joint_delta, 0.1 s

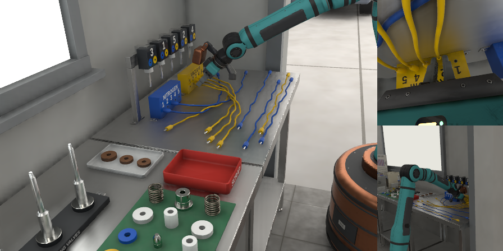R joints -24 13 104 -24 24 34, 840 302 832, 66 11 -74, -16 99 1, 13. Camera 93 1573 1349, 49 -76 -44, -85 -52 -6

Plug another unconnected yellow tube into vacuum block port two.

R502512492465478531487
